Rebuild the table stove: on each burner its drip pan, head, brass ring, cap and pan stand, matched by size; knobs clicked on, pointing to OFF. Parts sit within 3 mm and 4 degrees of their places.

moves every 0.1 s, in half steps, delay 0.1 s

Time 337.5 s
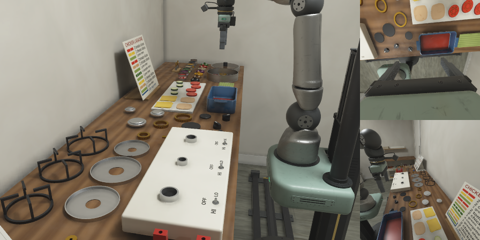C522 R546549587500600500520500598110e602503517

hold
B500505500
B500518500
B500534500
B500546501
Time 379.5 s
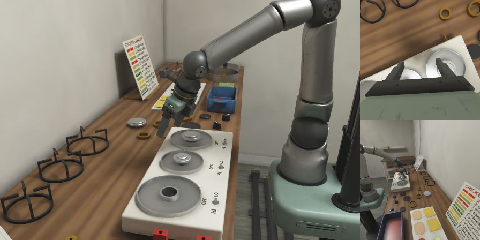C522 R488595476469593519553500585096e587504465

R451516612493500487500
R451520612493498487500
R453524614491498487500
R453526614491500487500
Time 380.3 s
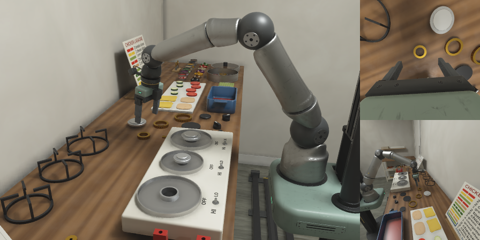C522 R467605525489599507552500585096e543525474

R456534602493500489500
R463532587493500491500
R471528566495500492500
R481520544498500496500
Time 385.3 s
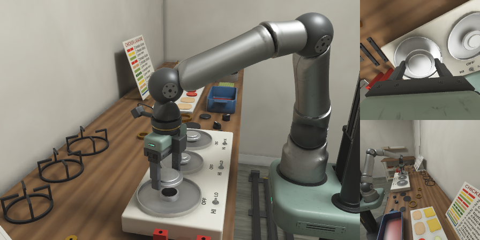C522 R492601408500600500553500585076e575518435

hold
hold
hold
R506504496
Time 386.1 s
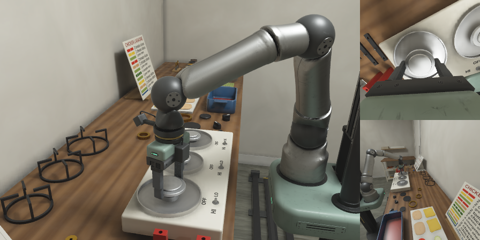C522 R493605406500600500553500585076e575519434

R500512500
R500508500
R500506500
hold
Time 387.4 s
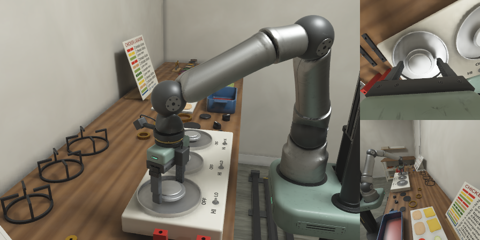C522 R493604407500600500553500585089e575518434

R493460565
R492468597
R491482615
R490494623e502480544
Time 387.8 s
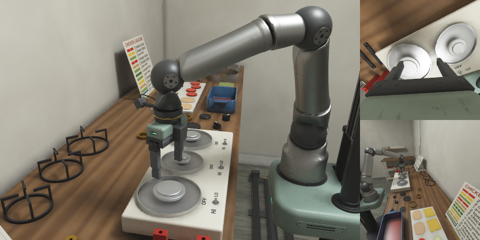C522 R491597426500600500553500585089e576513445

R490502625e497486538
R490506623500500500493e493490537
R488508625
R488510625
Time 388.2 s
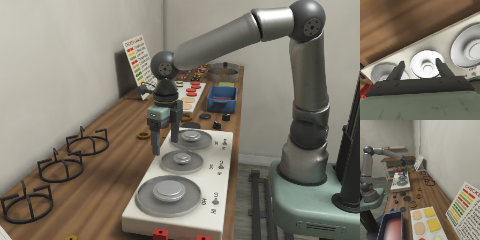C522 R489598453500600499553501585082e575510453

R490512623502500500500
R490514623
R490516623
R490518625e460512521
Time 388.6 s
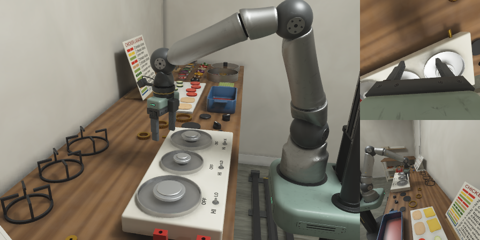C522 R487601481500600500553500585082e569511460

R490518623e454516522
R488520623e450520528
R488522623e447522534
R490524621e443526539
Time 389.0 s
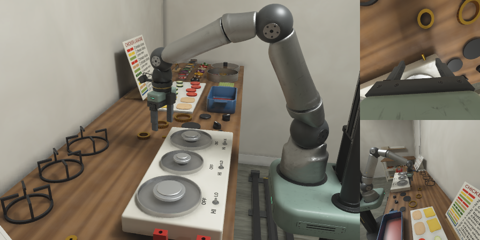C522 R484605508500600500553500585082e558515466

R490524621
R489528619
R491530615
R492530603
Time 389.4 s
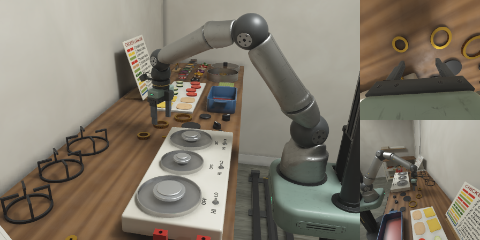C522 R482611534500600500553500585082e545522477

R493528585
R495526561
R497522536
R497514518
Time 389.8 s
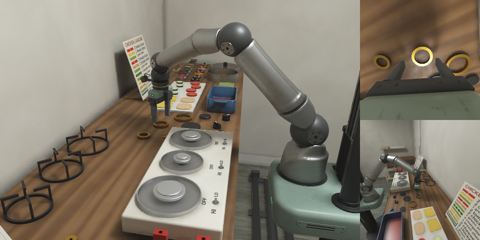C522 R481617548500600500552500585082e539528486

hold
hold
R500500500
hold
R500506500e494506494
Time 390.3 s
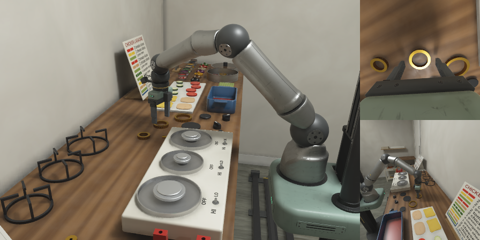C522 R481618549500600500553500585082e538529487

R500516498
R500522498
R500520500
R500518500
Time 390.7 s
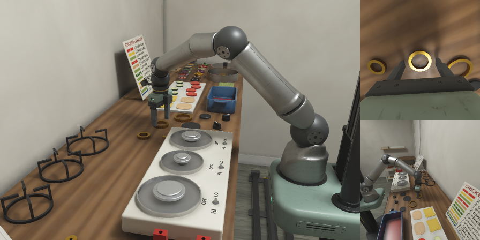C522 R481622549500600500553500585082e537530486

R500514500
R500508500
hold
hold
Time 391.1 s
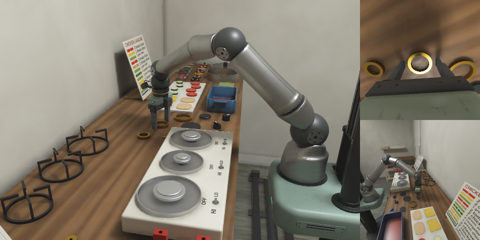C522 R481624549500600500553500585082e536531486

R500500500500500500466
hold
hold
hold
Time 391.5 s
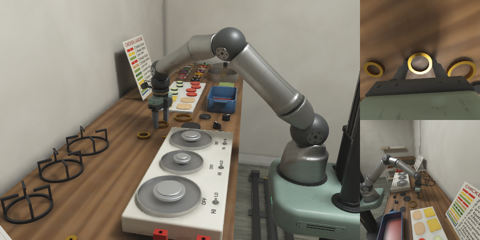C522 R481624549500600500553500585061e536531486

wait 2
R504478494
R507456483
R519440456
R530436429
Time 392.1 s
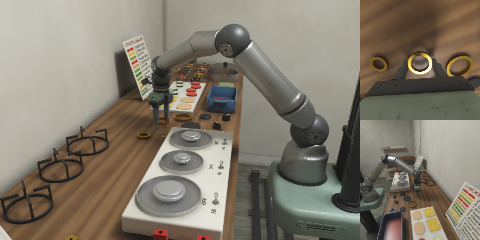C522 R483616545500600500553500585061e541526483

R539438409
R542446402
R544454398e585452453
R546458396
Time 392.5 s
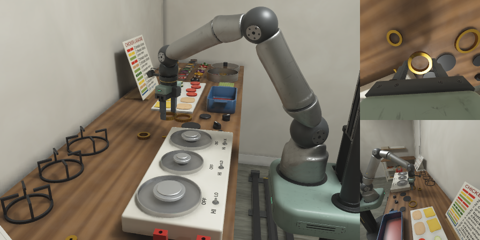C522 R492604524499600500553500585061e559513472

R546464392
R546468392
R546476394
R544484400
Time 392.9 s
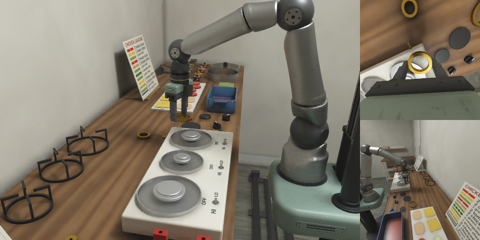C522 R502597500499600500553500585061e581505471

R536496417
R527506434
R517514459
R510518479
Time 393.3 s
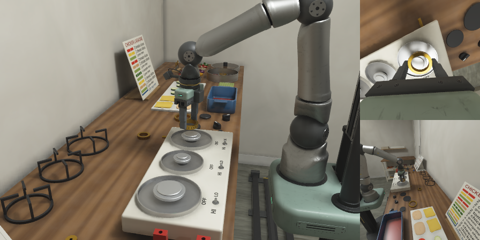C522 R508598486500600500553500585061e590503475

R503514492
hold
hold
hold
R502502496
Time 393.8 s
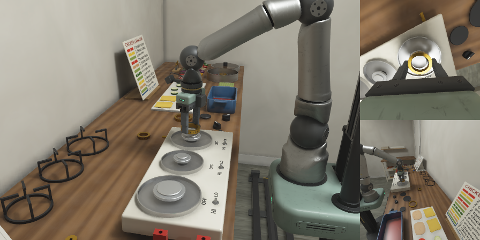C522 R509600485500600500553500585061e590503475

R503508492
R504510494
R502512498
R500512500
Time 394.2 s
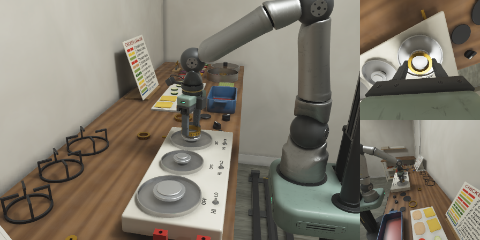C522 R509602484500600500553500585061e590503474

R500510500
hold
R500500500
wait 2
R500500500500500500514
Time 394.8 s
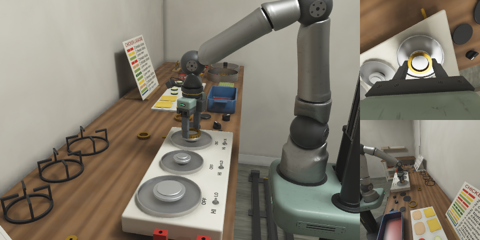C522 R509603483500600500553500585061e589503474

hold
hold
hold
R498490500
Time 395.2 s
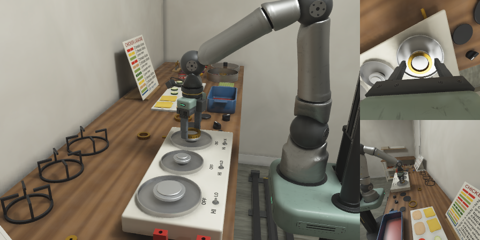C522 R509603484500600500553500585075e589503474

R496470502
R481464516
R457476538
R432498558
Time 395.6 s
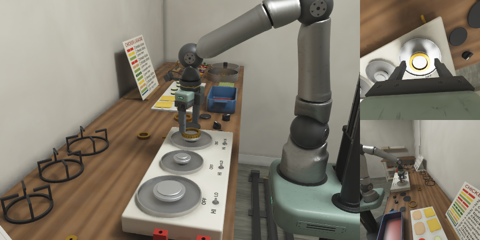C522 R504597487500600500553500585075e586504472

R418518573
R410534579500500500493e373548462
R410542577
R412546575
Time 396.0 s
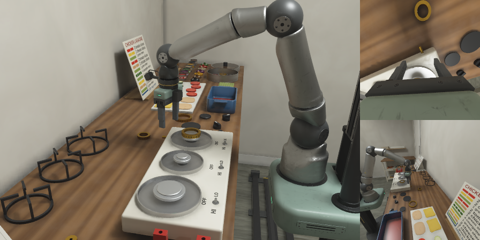C522 R485603504501600500553500585068e561514465

R416550573
R425548564
R440544551
R459536535
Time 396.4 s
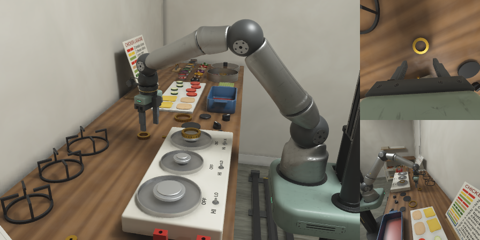C522 R469614518501600500553500585068e541527471

R474528522
R485516511
R494508502
hold
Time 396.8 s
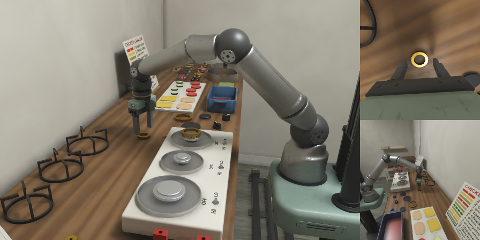C522 R465618521500600500553500585068e536531473

hold
R500498500
hold
R500500500
R500510500
R500520500
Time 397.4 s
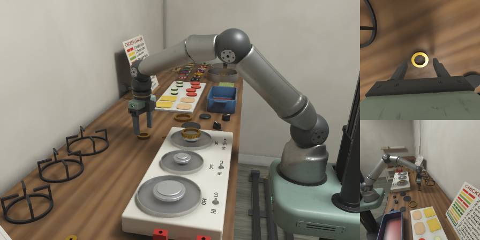C522 R465618521500600500553500585068e536531473

R500522500
R500520500
R502516500
R500512500
